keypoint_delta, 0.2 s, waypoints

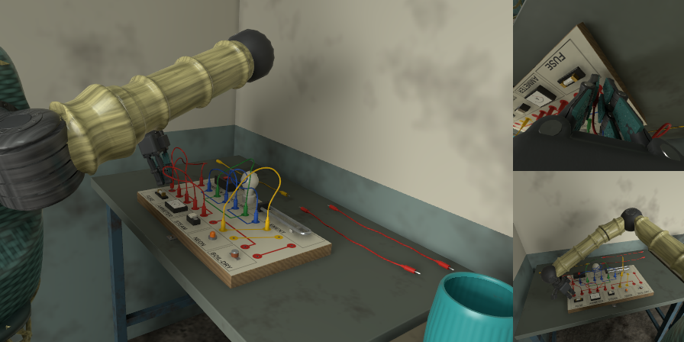R -259 496 1324, 34 94 -9, 28 0 96, 10. Base. Camera 566, 2 33 95, 100 -5 0

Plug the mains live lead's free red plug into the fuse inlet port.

R501504500502500508496500489 B500500500
